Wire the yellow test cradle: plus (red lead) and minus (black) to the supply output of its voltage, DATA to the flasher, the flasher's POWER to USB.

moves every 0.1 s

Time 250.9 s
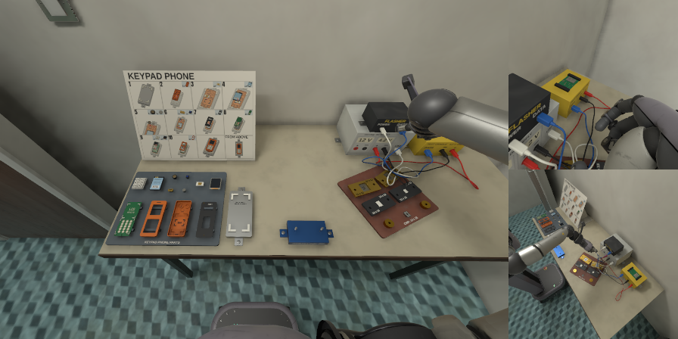C553 R606591353500585553600500501026t514513590i513566591m505537562r492534555e601541258

hold
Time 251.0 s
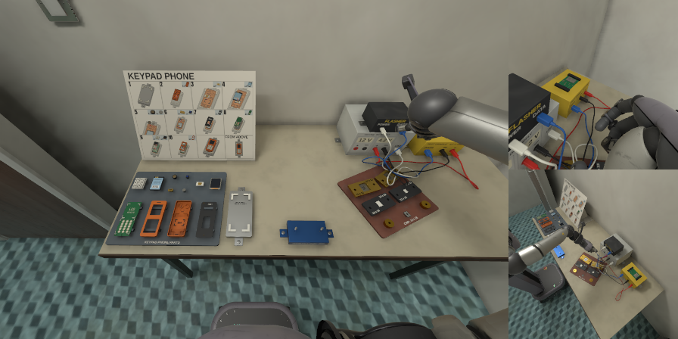C553 R606591353500585553600500501026t514513590i513566591m505537562r492534555e601541258

done
